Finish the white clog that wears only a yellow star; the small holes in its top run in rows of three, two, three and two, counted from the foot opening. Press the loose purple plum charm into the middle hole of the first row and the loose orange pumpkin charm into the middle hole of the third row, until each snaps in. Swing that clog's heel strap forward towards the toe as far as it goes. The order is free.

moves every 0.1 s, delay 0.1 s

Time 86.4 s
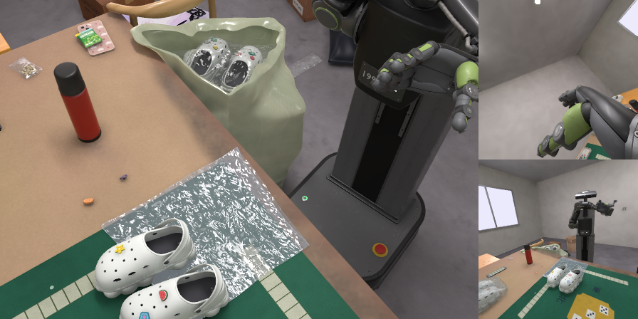C553 R559607355448493415421466551083t516498613i525600610m507602614r489602610l471598591e560603441

hold
Ri499500500m500499500
Ri497500500m499483499r499492502l500498501
Ri495500500m499459487r498467499l501481506
Ri494500499m499452466r499447480l502457498
Ri495500499m500467462r500454457l503450477
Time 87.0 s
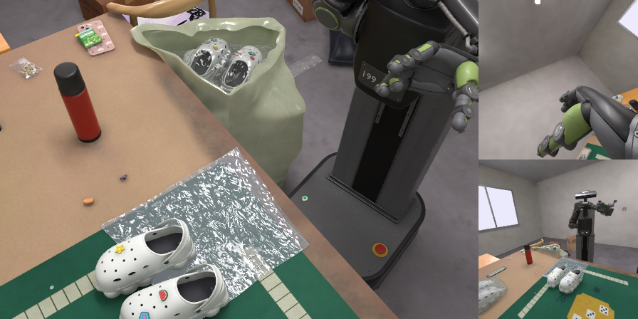C553 R558607355448493415421466551067t516498613i520600609m506563602r487569609l471578597e560603441

Ri498501500m501487469r501477456l503466463
Ri498501500m501497488l501488469
Ri499500500m501498495r500501490
Rm500499497r500500496l500500495
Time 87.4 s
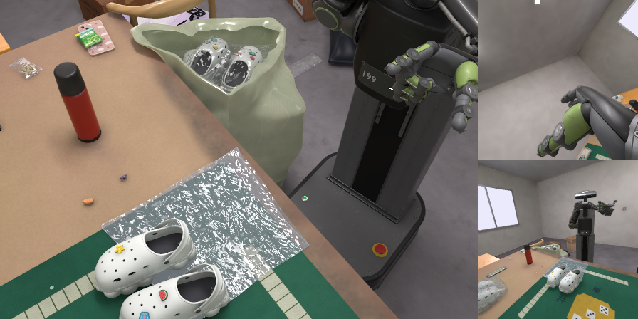C553 R559607355448493415421466551061t516498613i517601609m506550573r488546566l474544560e560603441

R495502501501501499500t500506500i499494502
R487506503502502497500t500510498i499493500
R477511505504503494500t500512494i500489492
R468514507506504491500t502512489i502489489
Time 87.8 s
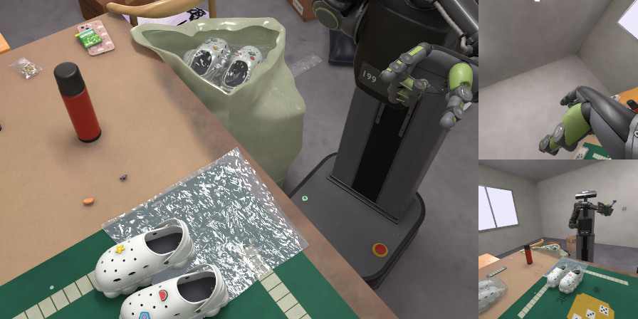C553 R552611356446499416420469552043t516509610i517587607m506550571r488546564l474544558e557603441

R460518508508506489500t502512486i502491488
R454521510509507488500t502510489i502491493
R451523510509507487500t501510493i502490497
R450523510509507487500t500509497i501491499
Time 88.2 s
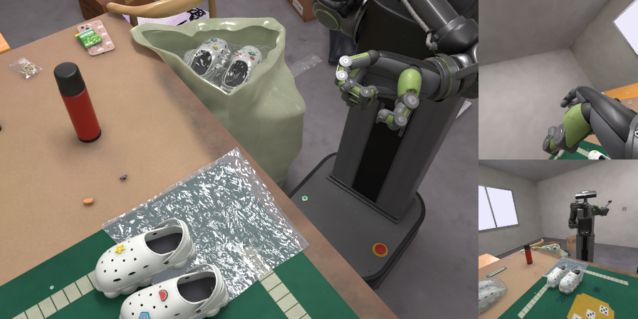C553 R536618360441516421420475555026t519521598i519577598m506550571r488546563l474544558e545602444

R450524510509507486500t500505499i501495500
R450524511509507486500i501496500
R450523511509507486500i500498500
R450523510510507487500t500502500
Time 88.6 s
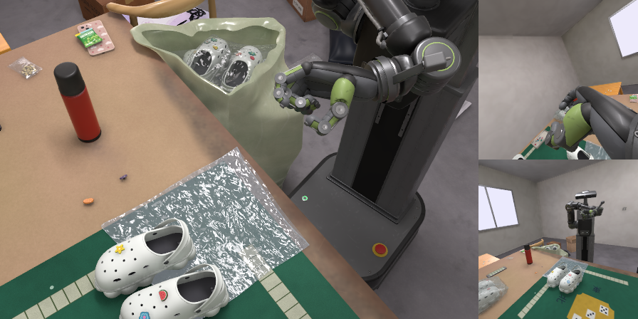C553 R513630364439540432422483560018t519526597i520571598m506550570r488546563l474544558e533604448

R449523510510507487500t500503500
R449523510510508487500t500503500
R449524510509508487500t500503499i500496499l500500499
R450523510509507487500t500502500i500499500l500501500
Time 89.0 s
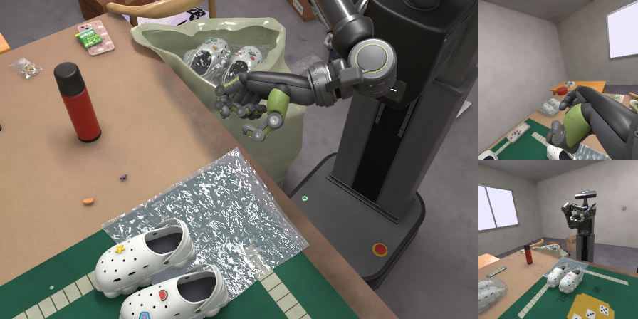C553 R495639368441557443426488566015t519529597i520570597m506550570r488546563l474544558e523608451

R453522509509506487500t500502499i500497499
R456520509508506488500t500501500i500501500
R464517507507505491500
R471513506505504493500l500499500
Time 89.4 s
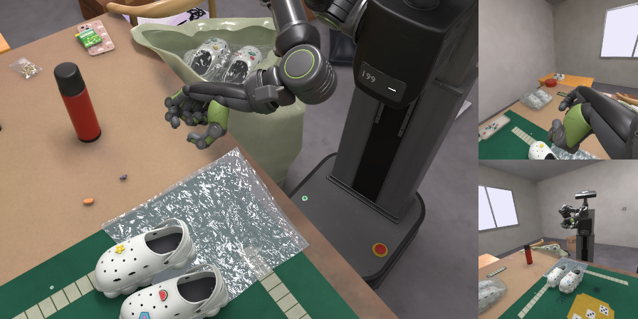C553 R477648372447572455429492570012t519531597i521569597m506550570r488546563l474544558e516613451

R481508504504503495500
R489505503502502497500i500501500
R496502501501501499500
hold
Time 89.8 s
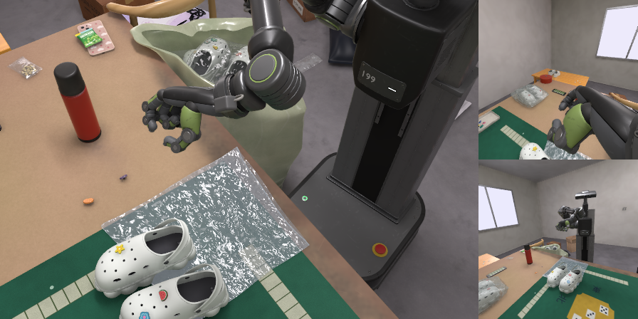C553 R471651373450576459431493572013t519531597i521570597m506550570r488546563l474544558e514615450

R501499500
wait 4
R502498500
R503498500
hold
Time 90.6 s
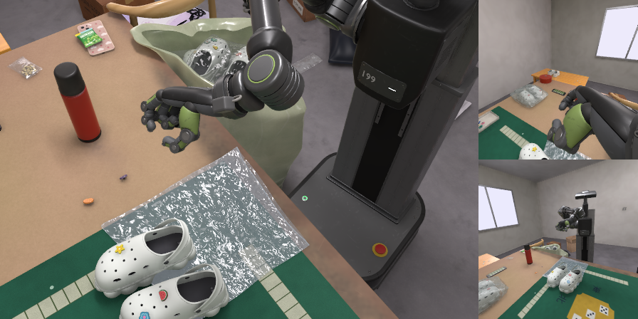C553 R471651373450576460431493572013t519531597i521570597m506550570r488546563l474544558e514615450

hold
R501499500
hold
R501500500
R501503500e500504500
R501509500e500510500
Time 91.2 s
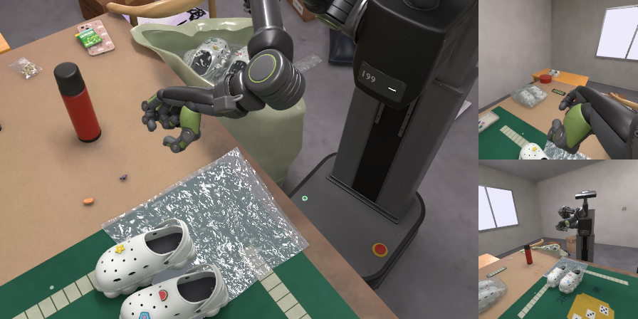C553 R471651373450576459431493572013t519531597i521570597m506550570r488546563l474544558e514616450

R501516500e500517500
R501522500e500521500
R501527500e499524500
R501527500e499524500
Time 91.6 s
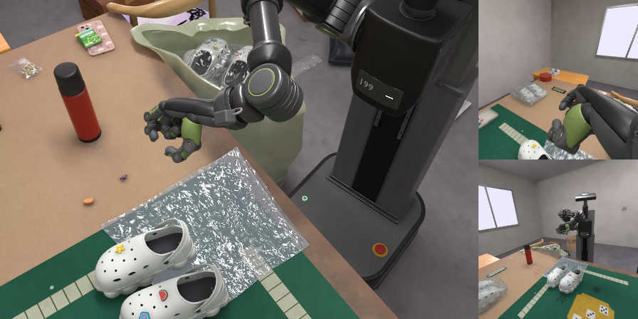C553 R471661373450576459431493572013t519531597i521570597m506550570r488546563l474544558e514624450

R501524500e500523500
R501521500e500522500
R502519500e500522500
R502520500e500522500
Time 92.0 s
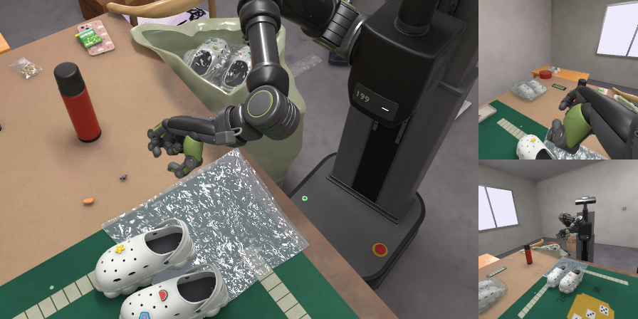C553 R471670373450576459431493572013t519531597i521570597m506550570r488546563l474544558e514633450

R501520500e500522500
R501520500e500521500
R501520500e500521500
R501521501e500522500
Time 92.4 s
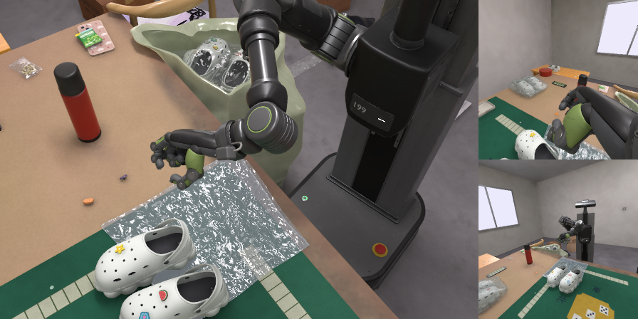C553 R471679373450576459431493572013t519531597i521570597m506550570r488546563l474544558e514642450

R501521500e500522500
R501520500e500522500
R501517500e501521500
R501512500e502518500
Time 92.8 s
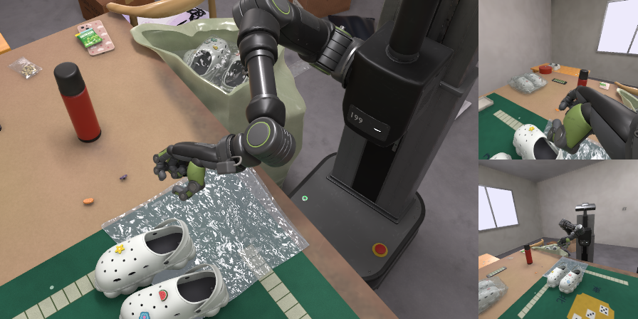C553 R471687373450576460431493572013t519531597i521570597m506550570r488546563l474544558e514650450

R501505500
hold
hold
hold
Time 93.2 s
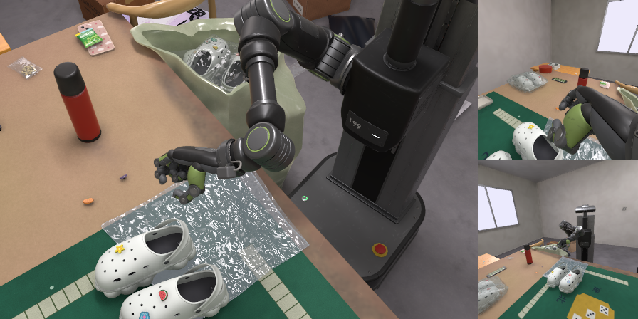C553 R471688373450576459431493572013t519531597i521570597m506550570r488546563l474544558e515653450

hold
hold
R496500507501503499500i500499500
R491499515501506497500
R484499523502509496500
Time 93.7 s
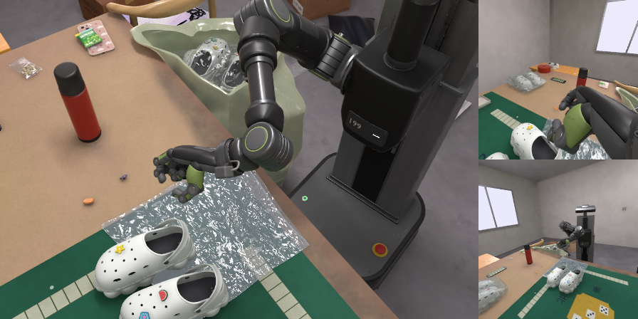C553 R469688375449578462434494575013t519531597i521570597m506550570r488546563l474544558e514653451

R480499528503511495500
R475499533503514494500
R471499538503516493500
R470503540504516493500
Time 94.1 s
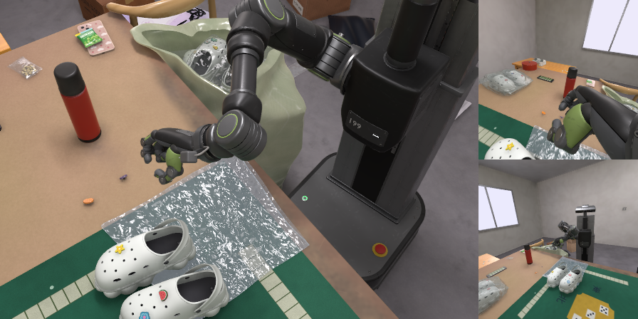C553 R458688390451584476450496587012t519531597i521570597m506550570r488546563l474544558e511654454

R470509540504515494500e495504506
R474520535503513495500e494505505
R478531530502511496500
R484542523502507497500
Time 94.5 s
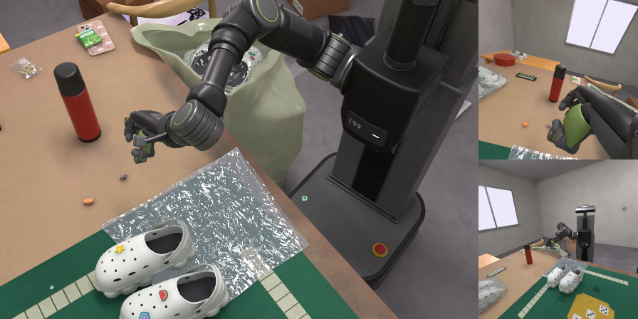C553 R448696403454588487464495593012t519531597i521570597m506550570r488546563l474544558e508657457

R488547517502504498500
R491549514501503499500
R491548513500503499500
R491549514500503499500
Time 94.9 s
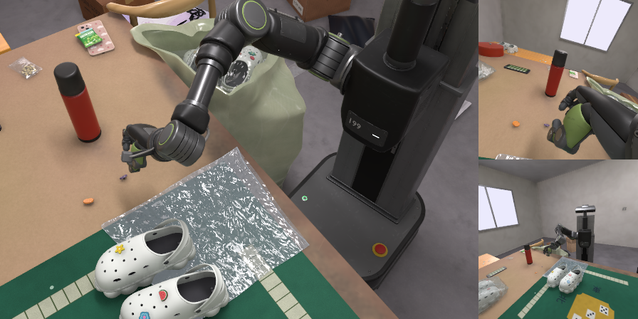C553 R443716410455589491469494595012t519531597i521570597m506550570r488546563l474544558e503663459

R491548514501503499500
R492544513
R493539511500502499500
R494531509
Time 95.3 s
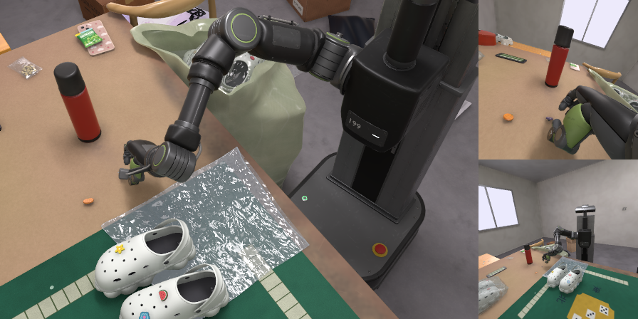C553 R439734415456590493472494596012t519531597i521570597m506550570r488546563l474544558e500670458

R496523507500501500500
R498514504501501500500
R499507502
hold
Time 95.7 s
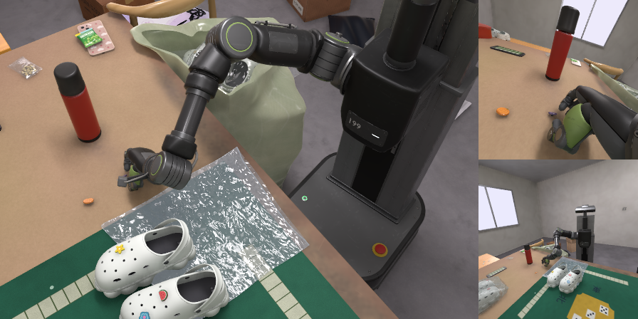C553 R438741417456590494474493596012t519531597i521570597m506550570r488546563l474544558e499673457

R501500500
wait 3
R497499501501500500500
R492500501503500501500
R489501502505500502500
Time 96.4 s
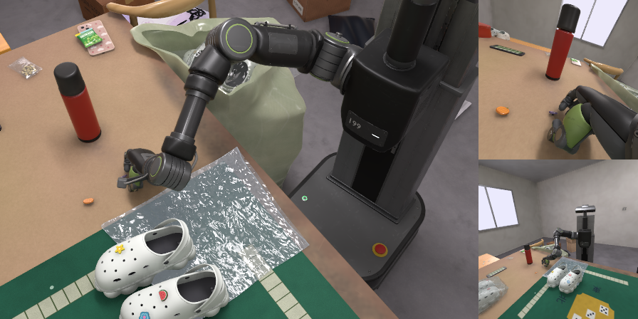C553 R436742417456590496474492596012t519531597i521570597m506550570r488546563l474544558e499674456

R488502501505500502500
R492502501503500501500
R497503501
hold
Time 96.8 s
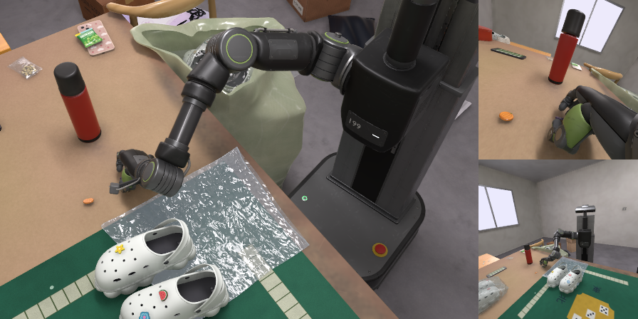C553 R432743418455589500474487596012t519531597i521570597m506550570r488546563l474544558e499676453

hold
hold
hold
R500501500
R500504500
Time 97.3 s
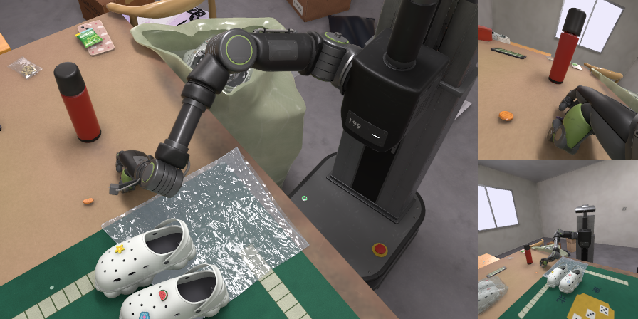C553 R432744418455589500474487596012t519531597i521570597m506550570r488546563l474544558e499676453

R501505499501500500500
R501505499
R501505500
R501499500
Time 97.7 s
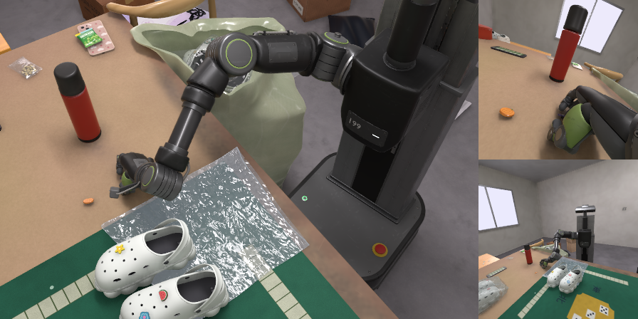C553 R432746418455589500474486596012t519531597i521570597m506550570r488546563l474544558e499678452

hold
Rt499500501
hold
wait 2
R502498499497500500500
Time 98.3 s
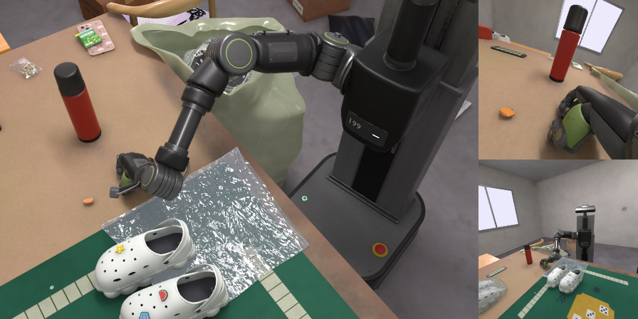C553 R432745418455589500474486596012t519531598i521570597m506550570r488546563l474544558e499677452

R503497498495500500500
R504497497495500500500
R504498497496500499500
R504498496
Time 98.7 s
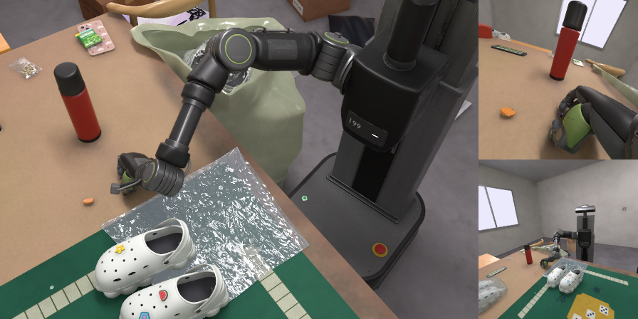C553 R433745416456589495474493596012t518531598i521570597m506550570r488546563l474544558e498676454

R504499497
R504499496
R504499496
R504499496
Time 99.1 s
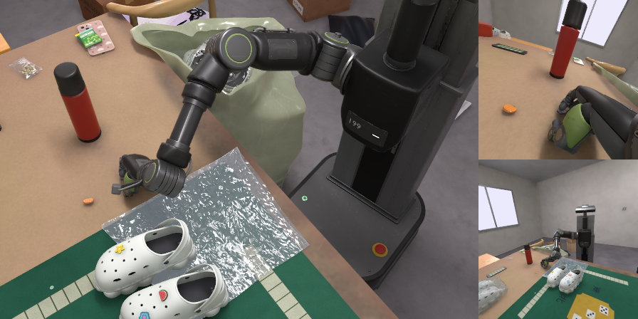C553 R435745415456590494474493596012t518531598i521570597m506550570r488546563l474544558e499676453

R504499496
R504499496
R504498496
R503497497
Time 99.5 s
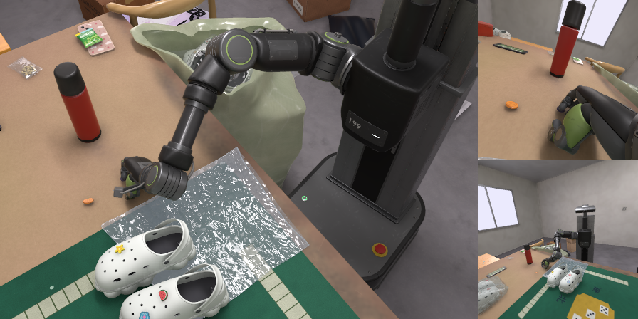C553 R436745413456590494474493596012t518531598i521570597m506550570r488546563l474544558e499676452

R503495499
R502494499
R502494500
R501496499
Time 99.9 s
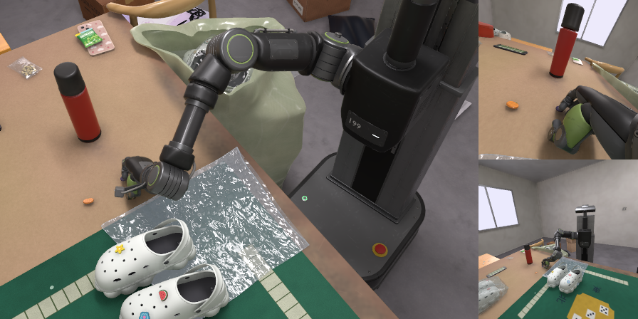C553 R436743413456590494474493596012t518531598i521570597m506550570r488546563l474544558e499675453

R501498500
hold
hold
R503497506
R505496512
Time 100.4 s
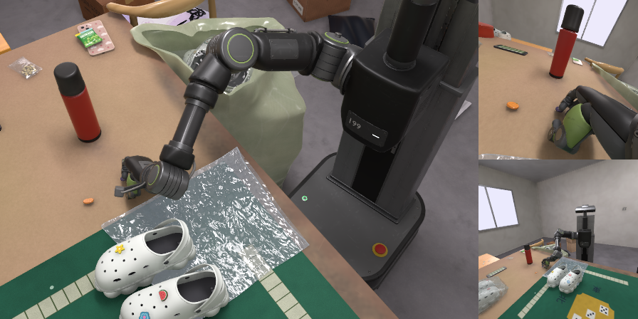C553 R437743413456590494474493596012t518531598i521570597m506550570r488546563l474544558e499675453

R505496512
R503498507
hold
R501499501
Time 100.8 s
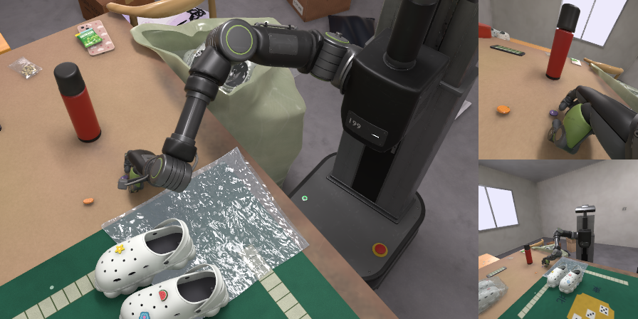C553 R438742417456590494474493596012t518531598i521570597m506550570r488546563l474544558e499673457

hold
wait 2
R497499502499501500500
R493499504499502500500
R491502506499503500500
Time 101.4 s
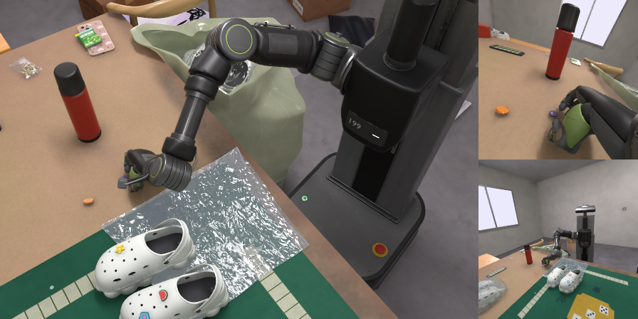C553 R437742417456590494475494597012t518531598i521570597m506550570r488546563l474544558e498674457

R492504506500504500500
R495506504
R499506501
R501505500
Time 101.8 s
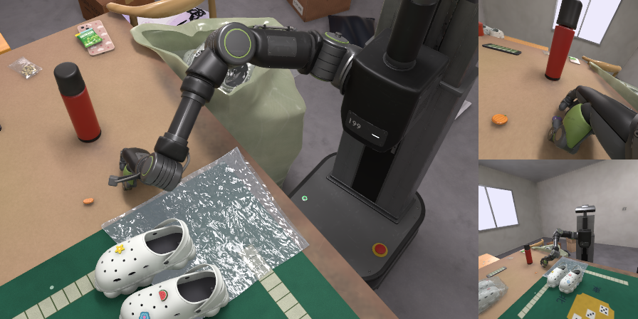C553 R434744419456590496479494598012t518531598i521570597m506550570r488546563l474544558e498676456

R501503500
hold
hold
hold
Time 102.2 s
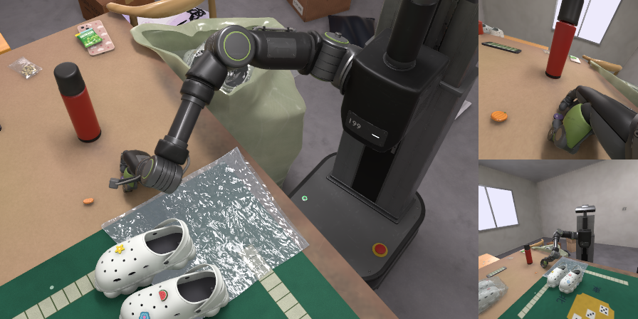C553 R434746419456590496479494597012t518531598i521570597m506550570r488546563l474544558e498676456

Rt500505500i500495500
hold
hold
Ri501495499
Ri501495499
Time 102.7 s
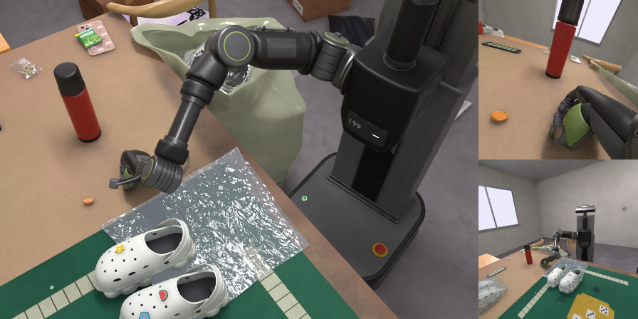C553 R434746419456590496479494597005t518536598i521564597m506550570r488546563l474544558e498676456

Rt500501500i501495499
Rt500498499i500499499
Rt501499498m500500499r500500499l500500499
Rt500502498i500498499m500500498r500500498l501500498
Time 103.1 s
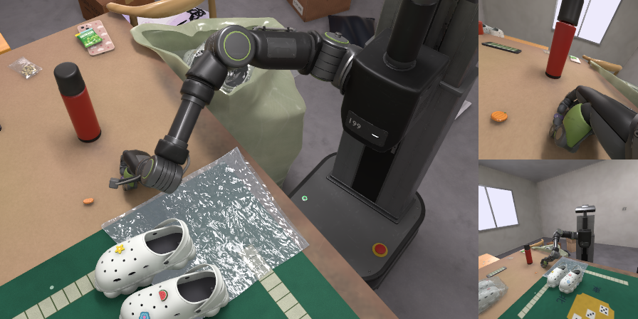C553 R434746419456590496479494597005t518534597i522562596m506550570r488546563l474543558e498676456

Rt500502499
Rt500502500m500500498
Rr500501499l500501499
hold
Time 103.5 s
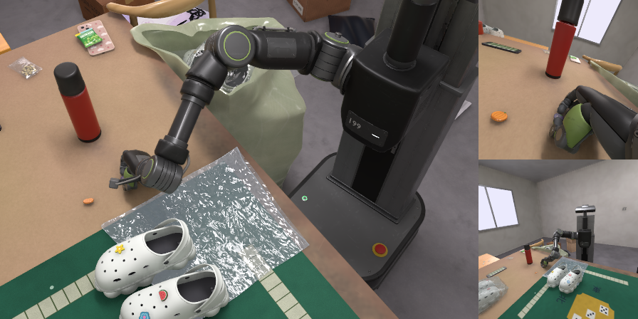C553 R434746419456590496479494597004t518535597i522561596m506550568r488546561l475544556e498676456

R501498500
R501495500
R501489500
R501480498500498500500
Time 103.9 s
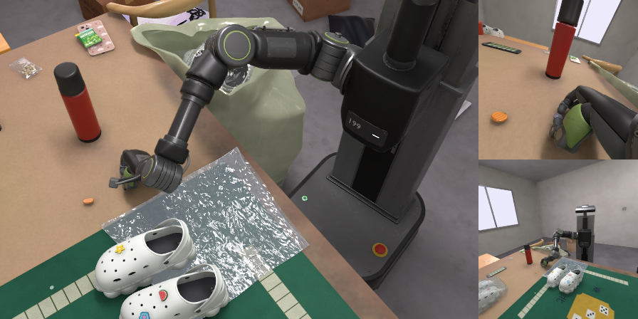C553 R434744419456590496479494597004t518535597i522561596m506550568r488547561l474544556e498675456

R502472495499495499500
R503466491499491498500
R505462487499487497500
R505460483498483497500
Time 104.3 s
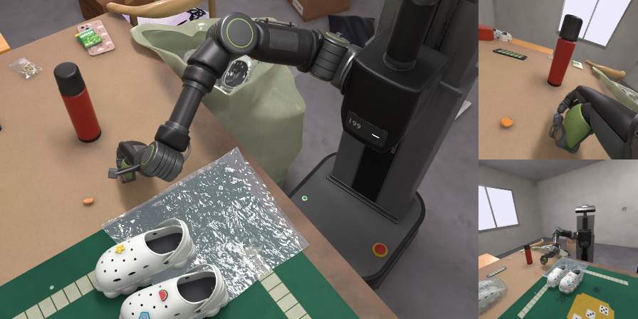C553 R435730415460591488464496593004t518535597i522561596m506550568r488547561l474544556e499669460

R506459481498482497500
R506460480498481496500
R506461479498481496500
R506468476497481496500
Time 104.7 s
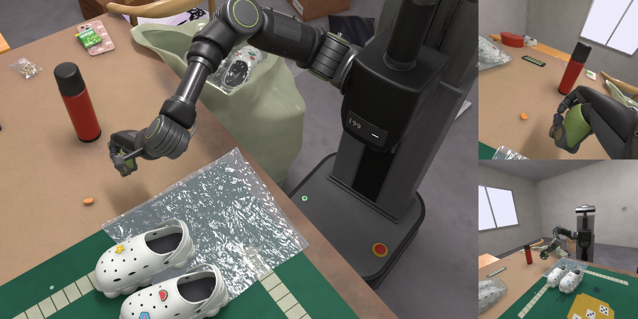C553 R437714406470592476441502581004t518535597i522561596m506550568r488547561l474544556e502664466

R507478473497481496500
R508489468498481496500
R509496465498481497500
R510500463498481497500
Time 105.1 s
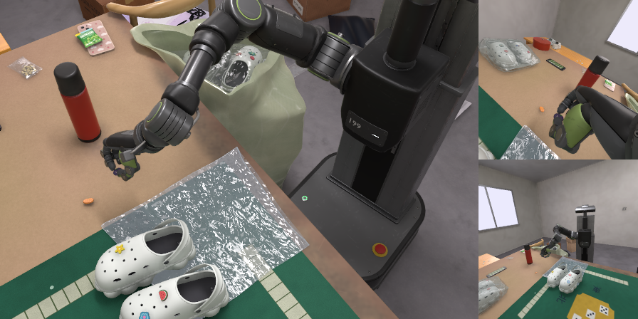C553 R440710395481593468424507565004t518535597i522561596m506550568r488547561l474544556e502663464

R510500463497481496500
R510500462497480496500
R509501463498481496500
R509501463498481497500
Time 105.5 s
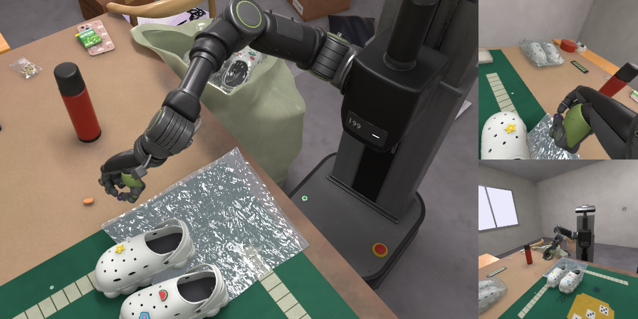C553 R444711380496592462410513542004t518535597i522561596m506550568r488547561l474544556e502665459

R510501463497481497500
R509505465497483497500
R509510468498487497500
R507515475499492498500
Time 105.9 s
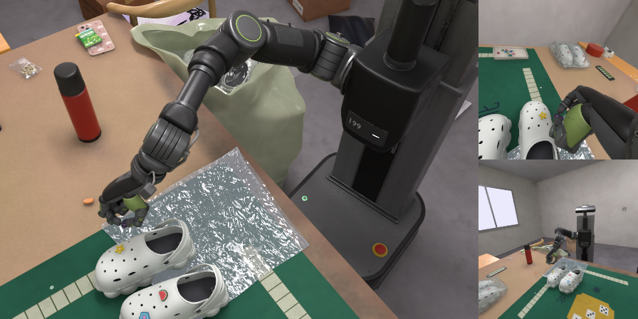C553 R448713365509591460404519520004t518535597i522561596m506550568r488547561l474544556e503669451

R505516483
R503512492
R502506496
hold
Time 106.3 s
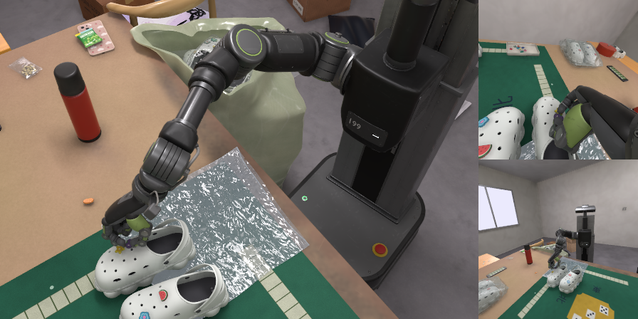C553 R449719360511591460403519517004t518535597i522561596m506550568r488547561l474544556e503671447

hold
hold
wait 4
R501500500500496500500
R501501500500492500500
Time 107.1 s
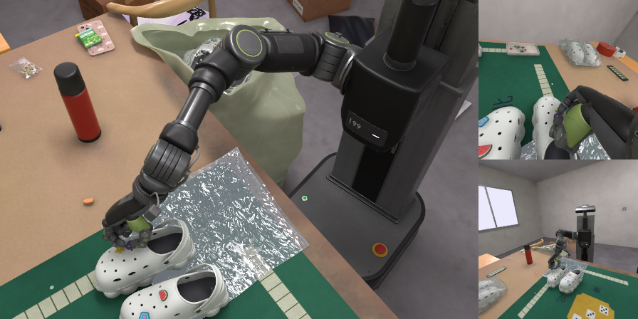C553 R449719360511591460403519517004t518535597i522561596m506550568r488547561l474544556e503671447

R501501500500489500500
R500501499500487500500
R500501499500487499500
R500502499500488499500
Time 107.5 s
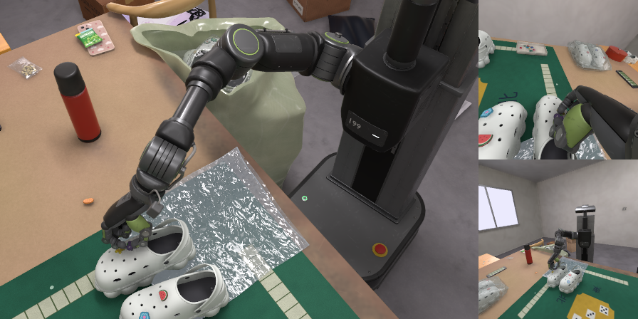C553 R449720360518591462402520501004t518535597i522561596m506550568r488547561l474544556e501673449

R501502499500490500500
R501500499499493500500
hold
R501499501500499500500
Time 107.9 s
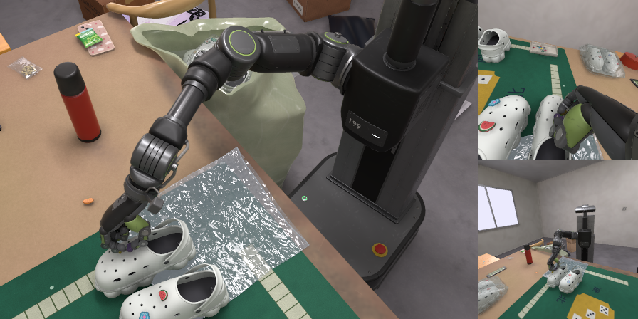C553 R449721360523591465403521489004t518535597i522561596m506550568r488547561l474544556e500675450

hold
R501499500
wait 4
R501500500
R502502501
R502504501
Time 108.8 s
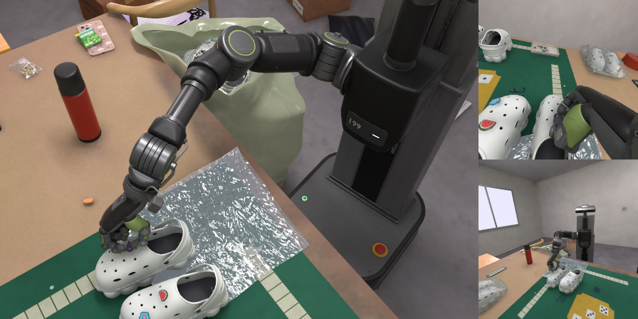C553 R449721360523591465403521489004t518535597i522561596m506550568r488547561l474544556e500675450

R502505501
R502505500
hold
hold
